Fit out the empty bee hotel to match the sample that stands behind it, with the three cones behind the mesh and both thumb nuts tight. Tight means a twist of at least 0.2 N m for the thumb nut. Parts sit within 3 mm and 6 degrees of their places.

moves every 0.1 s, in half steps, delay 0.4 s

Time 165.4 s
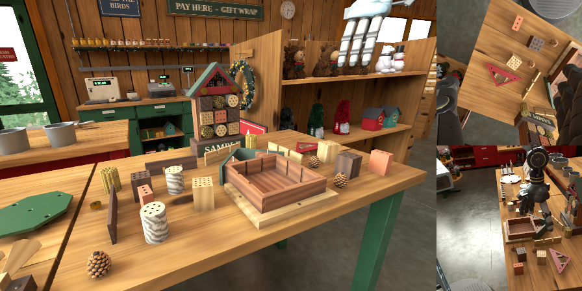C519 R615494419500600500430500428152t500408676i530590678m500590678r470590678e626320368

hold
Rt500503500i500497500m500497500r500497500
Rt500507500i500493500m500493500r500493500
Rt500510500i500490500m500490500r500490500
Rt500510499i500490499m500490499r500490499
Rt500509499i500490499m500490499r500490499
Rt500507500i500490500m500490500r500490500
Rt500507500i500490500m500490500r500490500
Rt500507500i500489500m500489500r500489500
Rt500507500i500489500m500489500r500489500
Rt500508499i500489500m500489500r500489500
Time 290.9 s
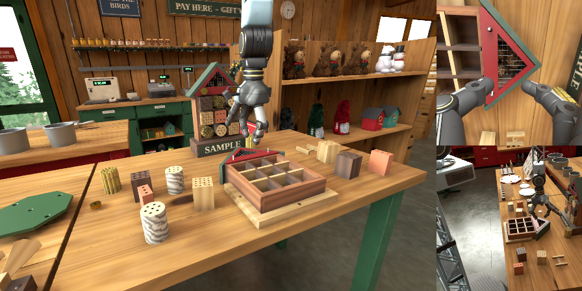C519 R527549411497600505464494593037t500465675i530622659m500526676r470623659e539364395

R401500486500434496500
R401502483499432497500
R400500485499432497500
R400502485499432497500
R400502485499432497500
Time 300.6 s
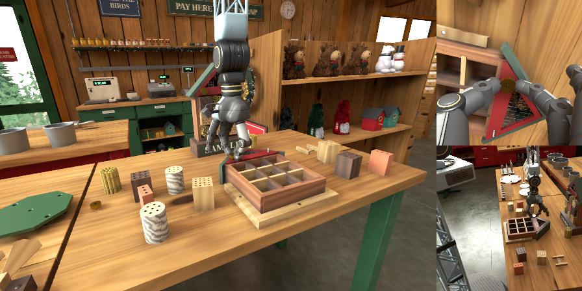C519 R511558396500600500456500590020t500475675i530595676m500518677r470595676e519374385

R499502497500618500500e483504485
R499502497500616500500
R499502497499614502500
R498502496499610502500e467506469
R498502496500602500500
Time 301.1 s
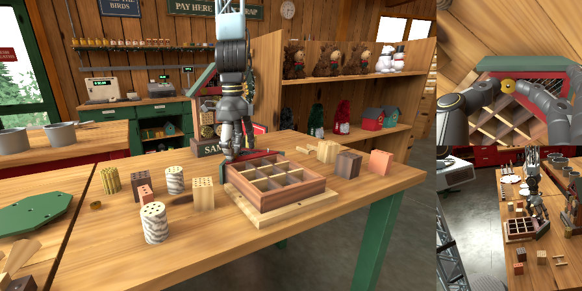C519 R512558396500600500554500584020t500475675i530595676m500519677r470595676e518374384

R498502496500596500500
R498502496500582500500
R498502499499550502500
R498502499500518500500
hold
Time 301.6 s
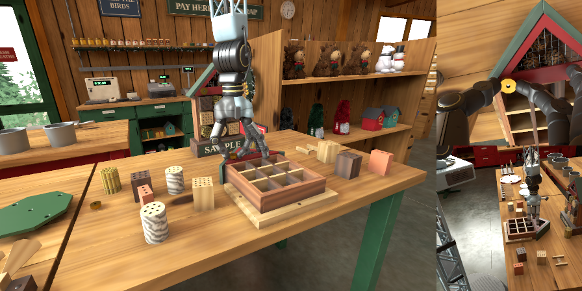C519 R512558395500600500600500504020t500476675i530595676m500519677r470595676e511374377

hold
R498500499t500511497m500483494
Rt500505499m500492498
R498498499t500500499m500500501
R498496499t500499500m500501500
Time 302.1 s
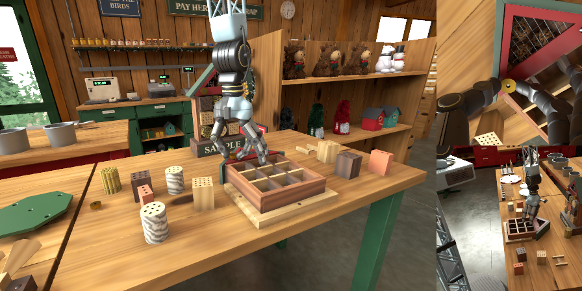C519 R512558395500600500594500466020t500476675i530595676m500519677r470595676e509375374

R498496499
R498496499500494500500t500499500m500500499
R500496500500464500500t500498500m500501499
R500498500500432500500t500494500i500505497m500506499r500505497e516496516
R502500501500410500500t500494500i500517491m500509500r500516491
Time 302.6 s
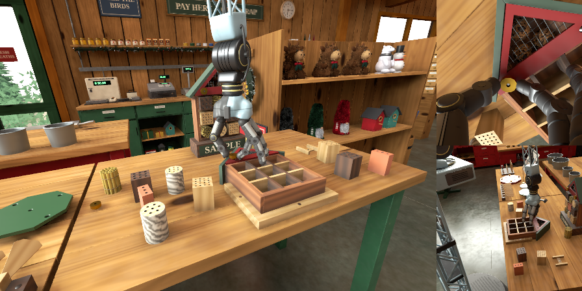C519 R512558395500600500594500467023t500474675i530595676m500521678r470595676e509375374

R502500501500402500500i500520489r500517491
R500500500500398500500i500518488m500504501r500521487
R500500500500394500500i500511491r500515489
R500500500500392500500i500505496r500510492
R500500500500392500500i500506495r500505495
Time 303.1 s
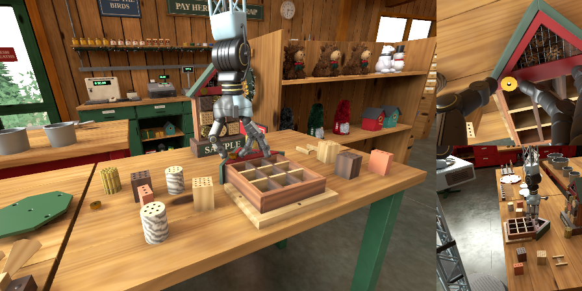C519 R512557395500600500599500515036t500469675i530606671m500528677r470604671e512374377

R501500498500392500500i500504496r500503497
R501500498500390500500i500505496
R500500500500390500500
R502500501500392500500i500504497
R502500501500392500500i500505496
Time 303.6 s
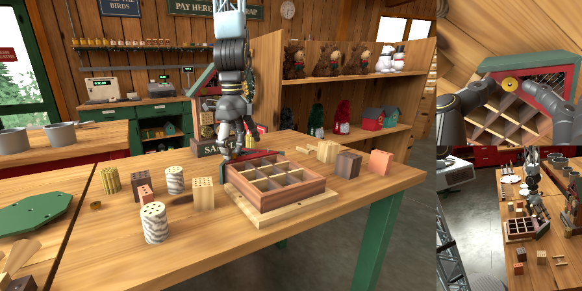C519 R512557395500600500546500589040t500468675i530618663m500531678r470623658e518373383

R503500499500392500500i500504496
R500500500501392498500
R500500500501392498500i500503497
R500500500500390500500i500503497
R502500501500390500500
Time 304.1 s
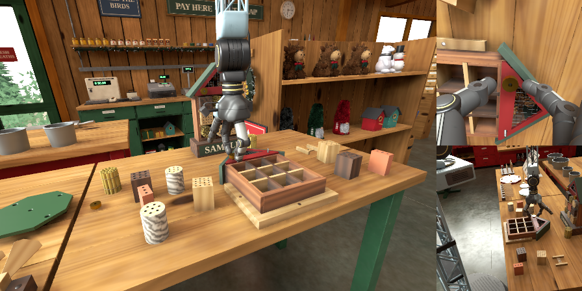C519 R512557395500600500452500588040t500468675i530622659m500531678r470624657e520373385

R502500501500392500500
R498500499501392498500i500503497
R498500499501392498500
R500498500500392500500
R502498501500392500500i500503497
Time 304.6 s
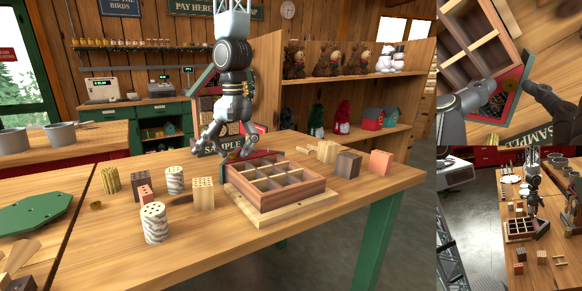C519 R512557395500600500400500510040t500468675i530621661m500531678r470624657e521373386

R502500501500392500500
R500500500501390498500i500503497
R500500500501390498500i500503497
R500500500500392500500i500503497
R500500500500392500500i500503497
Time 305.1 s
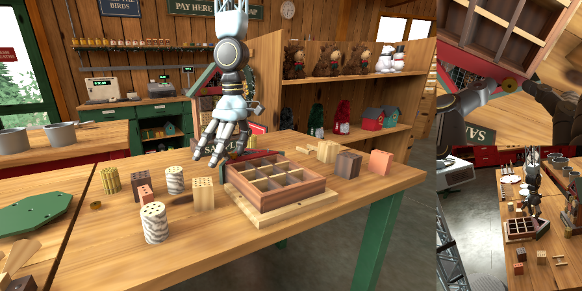C519 R512557395500600500435500424040t500468675i530619662m500531678r470624657e521373386

R500500500500392500500i500504496
R500500500500392500500
R500500500500412500500i500506495e508500507
R500500500500450500500
hold
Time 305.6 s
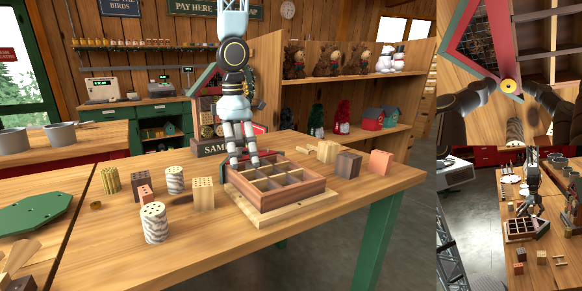C519 R512557395500600500517500401040t500468675i530616664m500531678r470624657e523373387

Ri500505496
Ri500505496
Ri500506494m500499500
R499502502t500504500m500495500
R496504502
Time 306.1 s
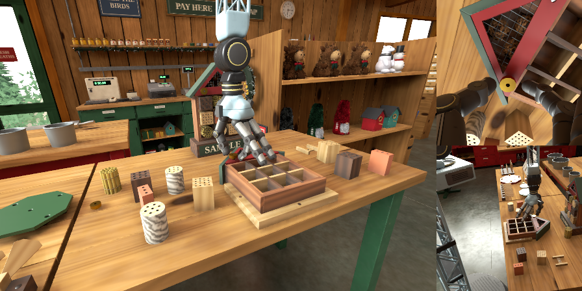C519 R512557395500600500571500429040t500468675i530618663m500531678r470624657e524373389

Rm500495500
Rt500504501m500495500
Rm500495500
Rt500504500m500495500
Rt500505500m500495500
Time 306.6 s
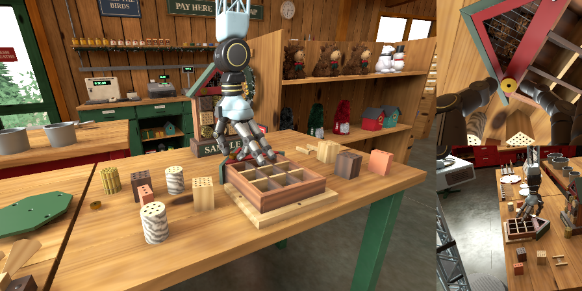C519 R511558395500600500570500429033t500470675i530619662m500526678r470624657e524373389

Rt500505500m500501500
Rt500505500m500501500
R500500500500504500500t500504498i500505496m500492497r500499501
R500500500500540500500t500508497i500501499m500482494r500496504
R501500498500580500500t500512495i500496503m500476491r500493506
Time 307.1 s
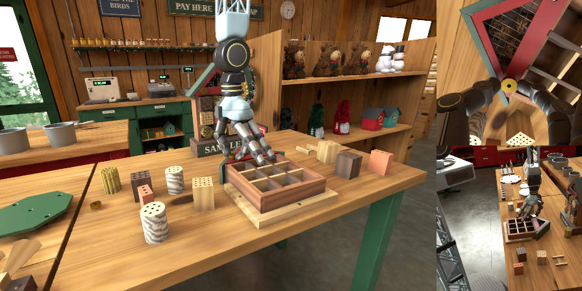C519 R511558395500600500570500429023t500476676i530619662m500522679r470624657e524373389

R500500500500604500500i500493506m500478491r500492506
R500500500500610500500t500513495i500494505m500479492r500492506
R500500500500610500500i500496503r500492506
R500500500500610500500i500496503r500492505
R500500500500610500500r500492505
R500500500500610500500i500498501r500492505
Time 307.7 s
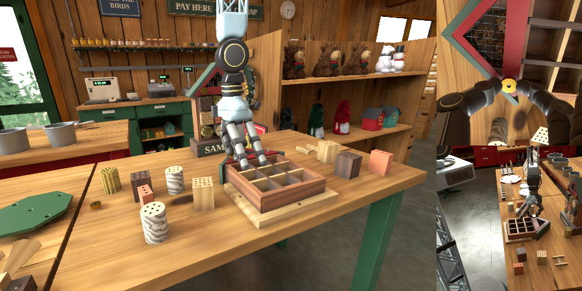C519 R511558395500600500531500405019t500477676i530614666m500520678r470618662e523374388

R500500500500610500500r500492505
R500500500500608500500r500492504
R500498500500608500500i500497502r500492504
R501498498500608500500i500495503r500494503
R501500498500610500500
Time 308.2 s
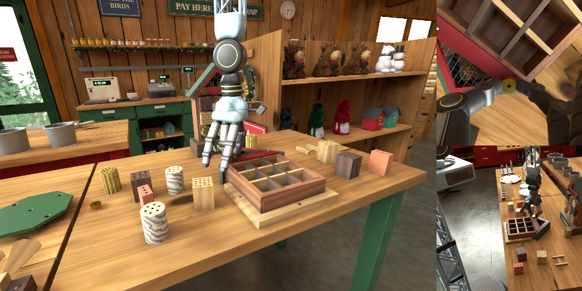C519 R511558395500600500439500421019t500477676i530609670m500520678r470606670e521374386

R501500498500610500500
R500498500500610500500
R500498500500608500500
R501500498500608500500i500498501r500499500
R499500497500608500500
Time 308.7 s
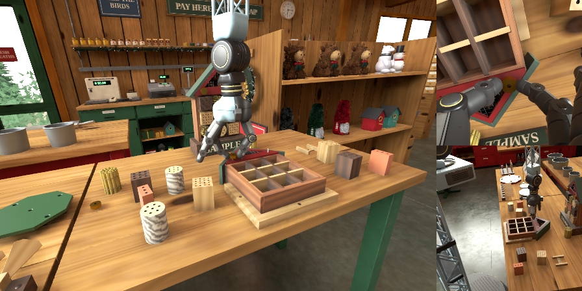C519 R511558395500600500400500506019t500477676i530604673m500520678r470596676e520374386

R499498497500610500500
R498498499499610502500
R498498499499610502500
R500498500500608500500
R498498499500608500500
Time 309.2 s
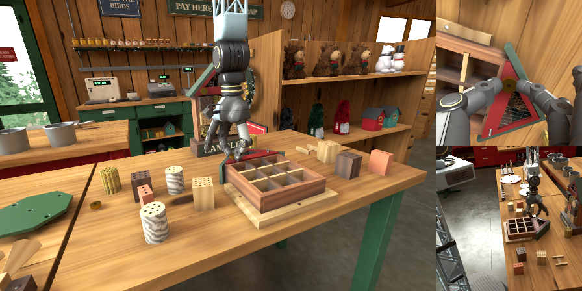C519 R512558395500600500448500586019t500477675i530602674m500520678r470594676e519374385

R498500499500608500500
R500498500500610500500e484500484
R500498500500608500500e477502477
R498498499500606500500e471504471
R500498500500602500500e462502461
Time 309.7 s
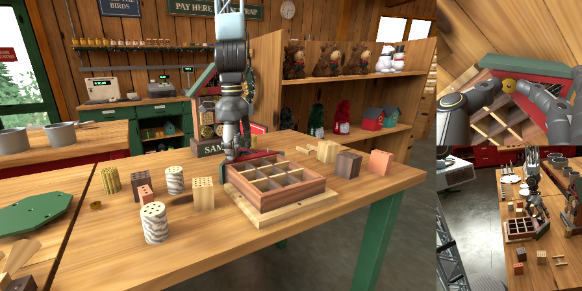C519 R512558395500600500542500591019t500477675i530601674m500520678r470594676e518374384

R500498500500598500500e460504458
R498498499500594500500
R498498499500578500500
R499498502500544500500
hold
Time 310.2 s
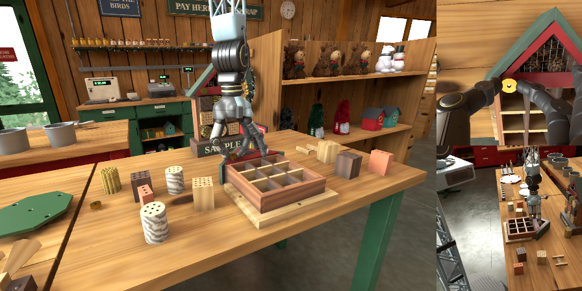C519 R512558395500600499598500519019t500477676i530601674m500520678r470594676e512374378

hold
Rt500511496i500499500m500482493
R500496500t500504499m500492498
R500494500t500499500i500501500m500500501
R500494500m500501500
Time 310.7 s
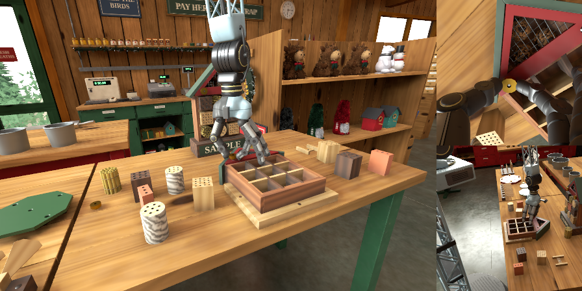C519 R512558395500600499594500466019t500477675i530601674m500520678r470594676e507375372

R500494500t500499500
R500494500500494500500i500499500m500500499
R500496500500464500500t500498500i500501499m500502499r500502499
R502498501500432500500t500494500i500506496m500506499r500509496e518494520
R502500501500410500500t500492500i500513491m500510499r500516491e528494531
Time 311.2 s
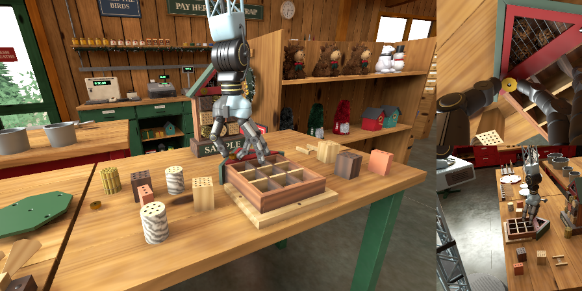C519 R511557395500600500594500467023t500476676i530602674m500522679r470594676e507375372

R500500500500402500500i500514490m500507500r500517490e532494533
R500500500500398500500i500514489m500503500r500516490e538496539
R500500500500394500500i500511491r500512492e533496534
R502500501500392500500i500508494r500510493e528498528
R500500500500392500500r500507494e521500519
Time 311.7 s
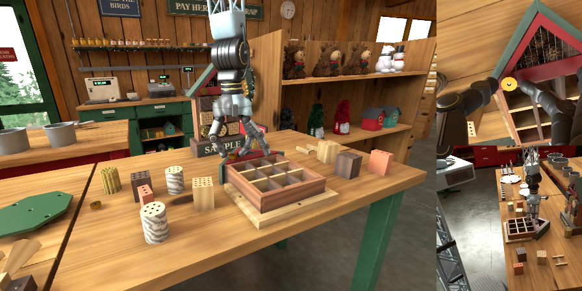C519 R512557395500600500599500515036t500470676i530610668m500529678r470605670e510373375

R501500498499392502500
R501500498499392502500r500502498
R502500501500390500500
R500500500500390500500
R498500499500392500500
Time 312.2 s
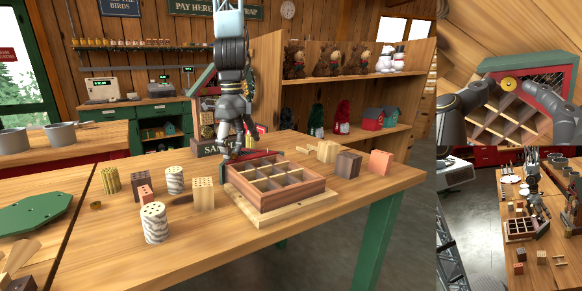C519 R511557395500600500546500589040t500468676i530625657m500531678r470623659e517372382

R502500501500392500500
R502500501500392500500
R501500498500392500500
R501500498500392500500
R500498500501392498500
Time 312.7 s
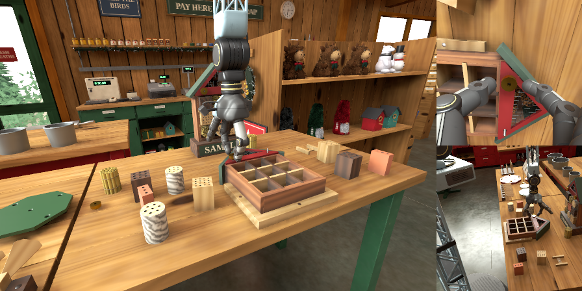C519 R511557395500600500461500592040t500468676i530624657m500531678r470624657e520372385

R502498501501390498500
R500500500500390500500
R500500500500392500500
R500500500500392500500
R500500500500392500500
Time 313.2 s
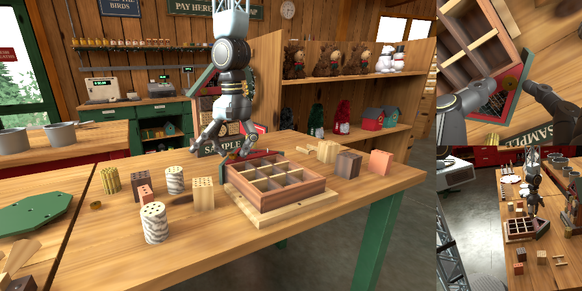C519 R512557395500600500402500520040t500468676i530624657m500531678r470624657e521372385

R500500500500392500500
R501500503500392500500
R502500501500392500500e498500499
R500500500500392500500
R498500499500380500500
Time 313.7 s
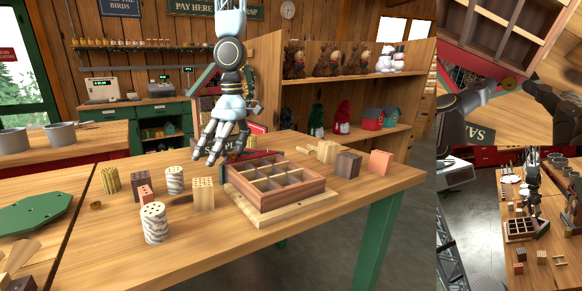C519 R511557395500600500435500424040t500468676i530624657m500531678r470624657e522372386

R500500500500368500500
R502500501502378501500
R500500500502410501500
R498500499500452500500
R498500499500486500500
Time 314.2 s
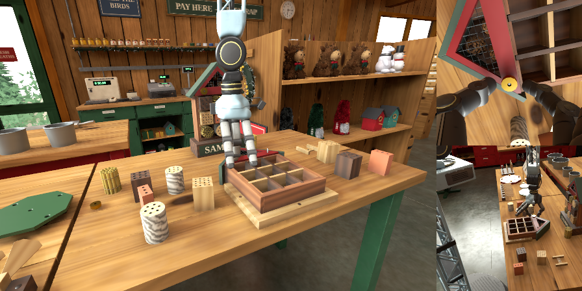C519 R511557395500600500525499403040t500468676i530624657m500531678r470624657e523372388

R502500501500500500500
hold
Rt500502500m500499500
R500504500t500505500m500496500
R500508500t500505500
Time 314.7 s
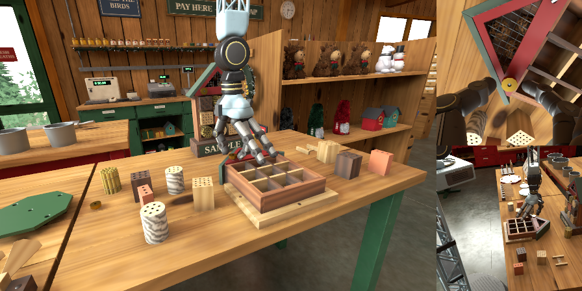C519 R512557395500600500570500429040t500468676i530624657m500531678r470624657e525372389

R499508497t500505500m500496500
Rt500505500m500496500
Rt500505500m500496500
R500500500t500505500m500496500
Rt500499500m500496500
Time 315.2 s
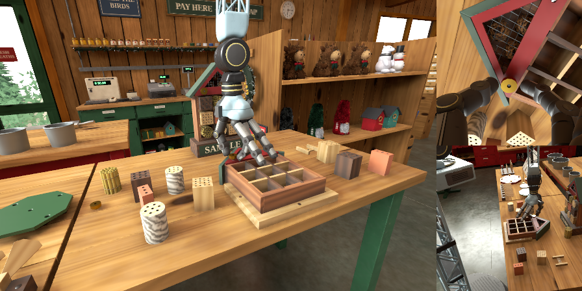C519 R511558395500600500570500428033t500472676i530624657m500527678r470624657e524373388

Rm500496500
Rt500505498m500495498r500499501
R500500500500504500500t500512497i500496503m500488496r500493506
R500500500500538500500t500517495i500492507m500482493
R500500500500580500500t500515495i500492506r500492506
R501500498500606500500i500492506m500481493r500492506
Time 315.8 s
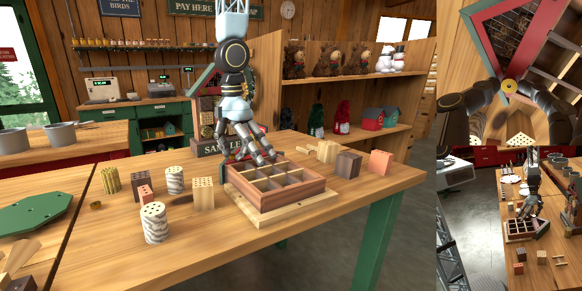C519 R511558395500600500570500428025t500474676i530624657m500522678r470624657e523374388

R501500498500610500500i500492506r500492506
R501500498500610500500t500514495i500492505r500492505
R501498498500610500500i500492505r500492505
R501498498500610500500i500492505r500492505
R500500500500610500500i500492505r500492505
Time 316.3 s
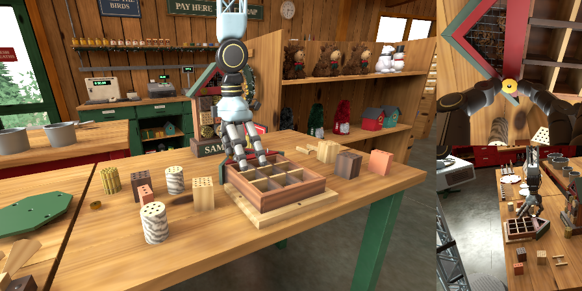C519 R511558395500600500531500405021t500477676i530615665m500521677r470615664e522374387

R498500499500610500500i500493504r500492504
R499498497500608500500
R501498498499608502500r500496502
R500500500499608502500i500498500r500496501
R500498500500610500500
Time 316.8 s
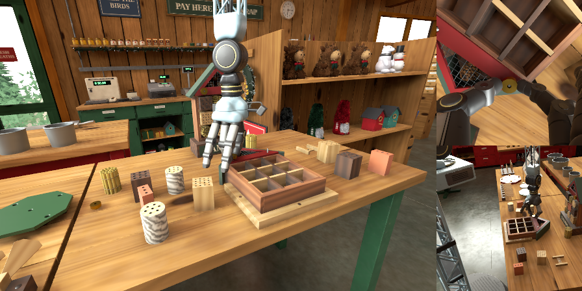C519 R511558395500600500447500415021t500477676i530605672m500521677r470604672e520374386

R500498500500610500500i500498501
R498500499500610500500i500497501
R500498500500608500500
R500498500500608500500
R500498500500608500500
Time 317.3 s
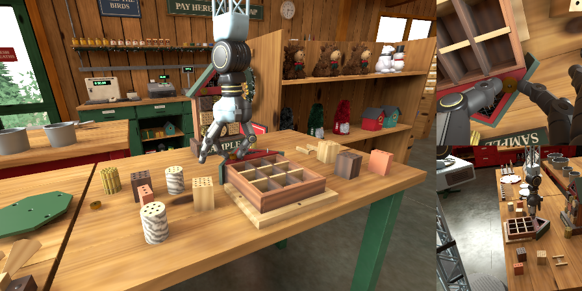C519 R511558395500600500400500506021t500477676i530597675m500522678r470594676e520374385

R500498500500610500500
R500498500499610502500
R500498500499610502500
R500498500500608500500
R500498500500608500500
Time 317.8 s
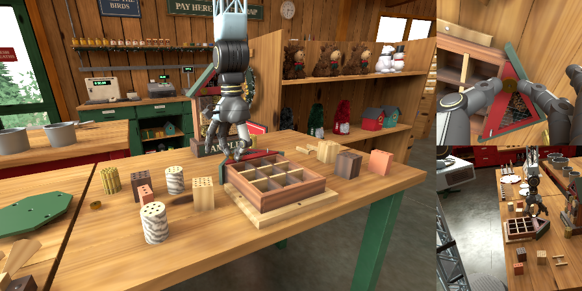C519 R511558395500600500448500586021t500477676i530594676m500522678r470594676e519374384

R498498499500608500500
R501498498500610500500
R500498500500608500500
R501498498500606500500e472502472
R501498498500602500500
